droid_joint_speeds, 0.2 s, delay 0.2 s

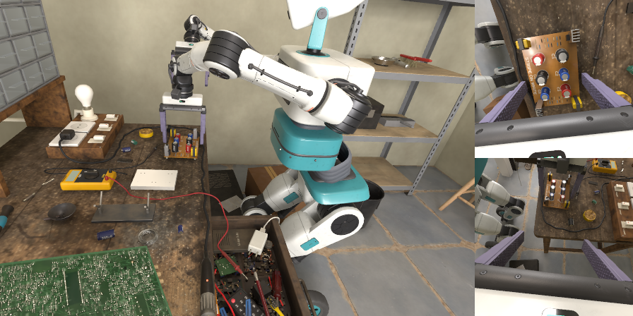R joints 66 65 -38 87 -66 103 -61, 454 -315 167, 2 62 -79, 100 -3 0, 128. L joints 110 -3 -116 76 118 -71 159, 460 -55 29, 0 0 -100, 100 -1 0, 120. Torso joints 212. Base. Camera 384 824 486, -12 -85 -51, -99 9 9

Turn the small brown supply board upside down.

[0.00, 0.00, 0.00, 0.00, 0.00, 0.00, 0.00, 0.00, -0.01, -0.01, 0.00, -0.01, 0.00, 0.00, 0.00, 0.06, 0.000, 0.000, 0.000, 0.00]
